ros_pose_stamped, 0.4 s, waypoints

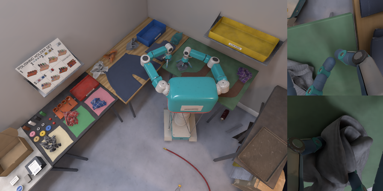R 493 5 820, -8 4 -100, -88 47 9, 30, tips 0 -26 123, 95 0 110, 0 17 123, -92 0 112. L 493 198 895, 0 1 -100, 11 99 1, 3, tips 0 8 123, 96 0 109, 0 -8 123, -96 0 109. Base. Camera -681 310 2350, 45 9 -89, 4 -100 -8
right_pose: {position: {x: 0.4932, y: 0.0047, z: 0.8201}, orientation: {x: 0.513, y: -0.857, z: -0.036, w: 0.025}}
right_gripper: {position: 0.0301}
right_thumb: {thumb_x: 0.0000, thumb_y: -0.0263, thumb_z: 0.1234}
right_index: {index_x: 0.0948, index_y: 0.0000, index_z: 0.1099}
right_middle: {middle_x: 0.0000, middle_y: 0.0172, middle_z: 0.1225}
right_ring: {ring_x: -0.0918, ring_y: 0.0000, ring_z: 0.1124}
left_pose: {position: {x: 0.4930, y: 0.1985, z: 0.8953}, orientation: {x: -0.056, y: -0.998, z: -0.004, w: 0.001}}
left_gripper: {position: 0.0031}
left_thumb: {thumb_x: 0.0000, thumb_y: 0.0082, thumb_z: 0.1232}
left_index: {index_x: 0.0956, index_y: 0.0000, index_z: 0.1088}
left_middle: {middle_x: 0.0000, middle_y: -0.0083, middle_z: 0.1229}
left_ring: {ring_x: -0.0959, ring_y: 0.0000, ring_z: 0.1089}
base: {forward: 0.0000, left: 0.0000, turn_left: 0.000}

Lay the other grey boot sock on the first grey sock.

right_pose: {position: {x: 0.4973, y: 0.0029, z: 0.8241}, orientation: {x: 0.513, y: -0.857, z: -0.037, w: 0.025}}
right_gripper: {position: 0.0611}
right_thumb: {thumb_x: 0.0000, thumb_y: -0.0377, thumb_z: 0.1234}
right_index: {index_x: 0.0953, index_y: 0.0000, index_z: 0.1095}
right_middle: {middle_x: 0.0000, middle_y: 0.0380, middle_z: 0.1235}
right_ring: {ring_x: -0.0953, ring_y: 0.0000, ring_z: 0.1091}
left_pose: {position: {x: 0.4931, y: 0.1977, z: 0.8950}, orientation: {x: -0.051, y: -0.999, z: -0.005, w: 0.001}}
left_gripper: {position: 0.0039}
left_thumb: {thumb_x: 0.0000, thumb_y: 0.0084, thumb_z: 0.1233}
left_index: {index_x: 0.0959, index_y: 0.0000, index_z: 0.1085}
left_middle: {middle_x: 0.0000, middle_y: -0.0090, middle_z: 0.1231}
left_ring: {ring_x: -0.0962, ring_y: 0.0000, ring_z: 0.1086}
base: {forward: -0.0007, left: 0.0000, turn_left: 0.000}
